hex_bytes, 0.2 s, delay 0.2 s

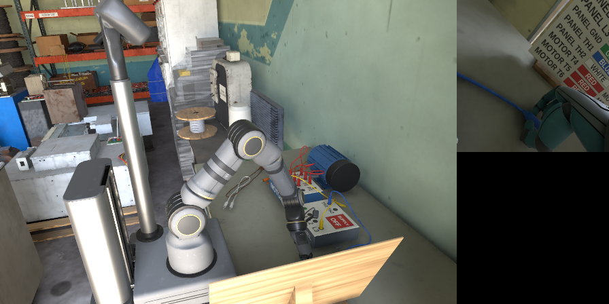R 200 760 778, 0 100 0, 9 0 -100, 2, tips 14 27 90, 16 47 91, 6 38 53. Base. Camera 764, -2 41 91, 100 6 0

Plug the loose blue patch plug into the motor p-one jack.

800800800800800800FFF800800800800800800800800800800800800
